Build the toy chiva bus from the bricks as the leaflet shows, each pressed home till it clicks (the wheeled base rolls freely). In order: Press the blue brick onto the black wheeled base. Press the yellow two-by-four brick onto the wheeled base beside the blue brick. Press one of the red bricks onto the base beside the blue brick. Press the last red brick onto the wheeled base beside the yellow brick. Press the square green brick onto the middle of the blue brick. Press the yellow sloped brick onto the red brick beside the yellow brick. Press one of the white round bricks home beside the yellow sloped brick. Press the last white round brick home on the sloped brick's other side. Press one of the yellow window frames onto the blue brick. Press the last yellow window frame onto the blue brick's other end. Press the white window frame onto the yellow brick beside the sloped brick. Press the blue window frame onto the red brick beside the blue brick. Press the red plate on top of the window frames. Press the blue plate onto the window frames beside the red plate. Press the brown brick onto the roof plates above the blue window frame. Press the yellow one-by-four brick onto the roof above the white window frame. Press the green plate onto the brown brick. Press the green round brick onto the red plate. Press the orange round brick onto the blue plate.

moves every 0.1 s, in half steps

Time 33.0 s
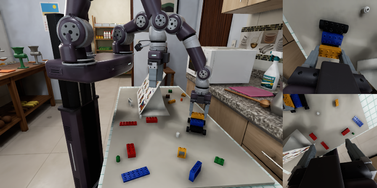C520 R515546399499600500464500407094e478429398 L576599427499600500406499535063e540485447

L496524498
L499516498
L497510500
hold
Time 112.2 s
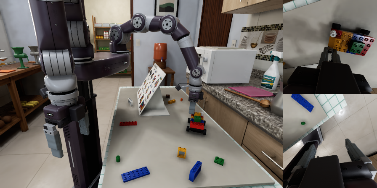C520 R450574340500600501465501406094e448447347 L572599439500600501465501406015e536485457

hold
L498506504
L498508504
L498510501
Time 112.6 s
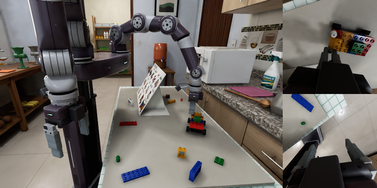C520 R450574340500600501465501406094e448447347 L572600439500600501465501406015e536486457

L498508501
L500510503
L498514504
hold
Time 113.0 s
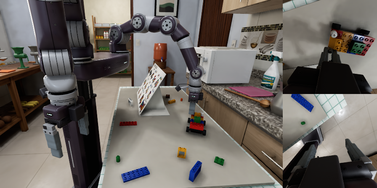C520 R450574340500600501465501406094e448447347 L572600438500600501465501406015e536486457

hold
hold
hold
L498506504
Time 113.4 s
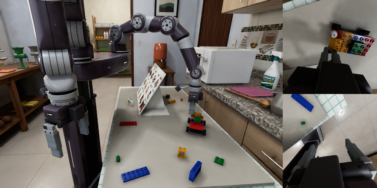C520 R450574340500600501465501406094e448447347 L572600438501600500465500406015e536486457

L498502504
L498500504
L498498501500500500510
L498498501500500500507
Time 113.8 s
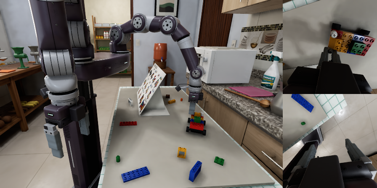C520 R450574340500600501465501406094e448447347 L572600439500600501465501406019e536486457

hold
hold
hold
hold
L499472508
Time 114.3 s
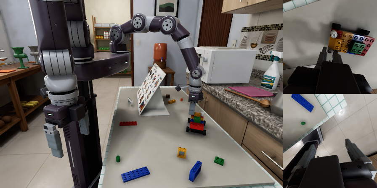C520 R450574340500600501465501406094e448447347 L572600439500600501465501406022e536486457

L502448517497498500524
L512440545497496500500
L520448575500492500500
L526464594500490500500
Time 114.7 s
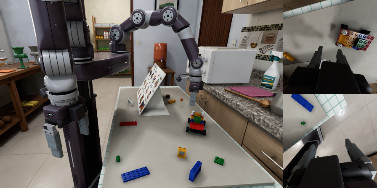C520 R450574340500600501465501406094e448447347 L575588450501600500469500405046e537475463

L528480603500488500500
L528490608501488502500
L526494607501488502500
L524498607500488500500
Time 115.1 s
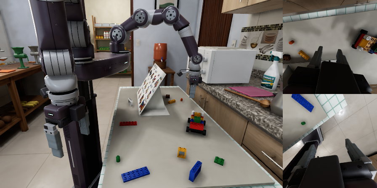C520 R450574340500600501465501406094e448447347 L581586472500600499477499403046e540472478

L522498608502488499500
L521500609503488500500
L519500608501490502500
L515500609500490500500
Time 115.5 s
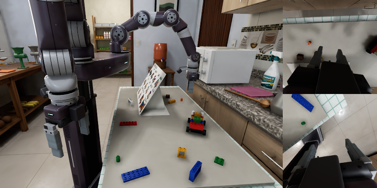C520 R450574340500600501465501406094e448447347 L585586495499600499485499401046e542473492

L509500611502488499500
L499504609502488499500
L491504609502490499500
L484504607502490499500
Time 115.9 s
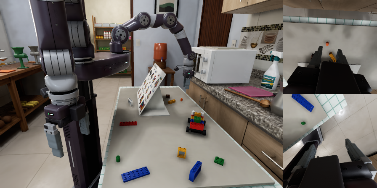C520 R450574340500600501465501406094e448447347 L584587518500600499493499400046e542475507

L475506606503488500500
L471506604503488500500
L471506604501490502500
L470508606500490500500
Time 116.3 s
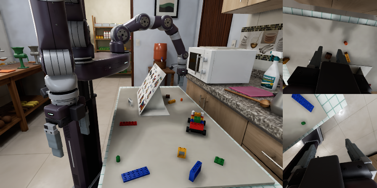C520 R450574340500600501465501406094e448447347 L578589540500600499502499400046e538477521

L468508604502490499500
L468508604503490500500
L467508603501490502500
L462512599500488500500
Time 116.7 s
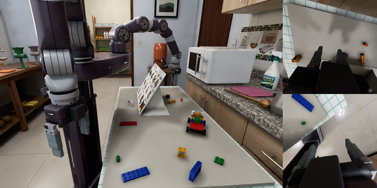C520 R450574340500600500465501406094e448447347 L572590559500600499508499400046e533481534

L453516596502490499500
L441518588503492500500
L431522579503492500500
L424524571502490499500
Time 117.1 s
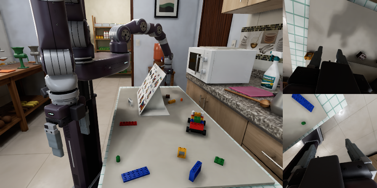C520 R450574340500600500465501406094e448447347 L557596580500600499516499401046e525486546

L420522567502488499500
L417520564501486502500
L418520561501488502500
L433516548501490502500
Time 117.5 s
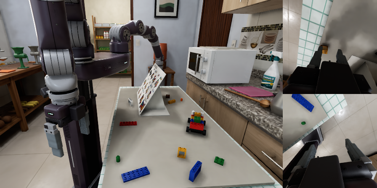C520 R450574340500600500465500406094e448447347 L540600593500600499525499403046e515490555

L451512535
L473506518
L493500504502498499500
hold
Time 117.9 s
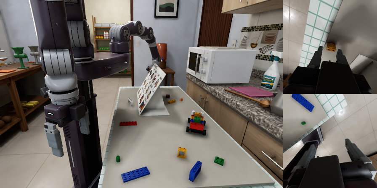C520 R450574340500600500465500406094e448447347 L536602597500600500527500404046e511492558

hold
hold
hold
L497498497
L499498496
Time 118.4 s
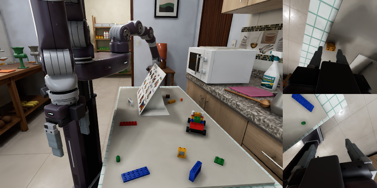C520 R450574340500600500465500406094e448447347 L535601596500600500527500404046e511491558

hold
hold
hold
L500512497500502500500
L502524496
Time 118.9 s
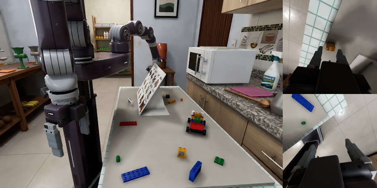C520 R450574340500600500465500406094e448447347 L536602596500600500527500404046e511492558

L502528496500502500500
L500524497
L499514498
hold
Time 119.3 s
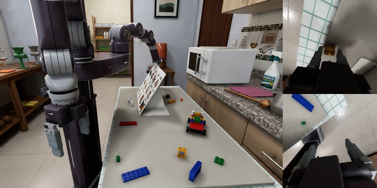C520 R450574340500600500465500406094e448447347 L536608595500600500526500403046e512497558

hold
L499498498500500500476
hold
hold
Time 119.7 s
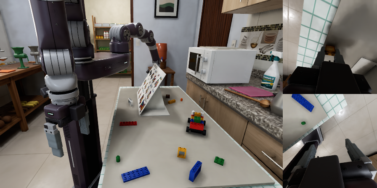C520 R450574340500600500465500406094e448447347 L536608595500600500526500403031e512497558

hold
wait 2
L507472496
L521452490500502500500
L552458474500506500500
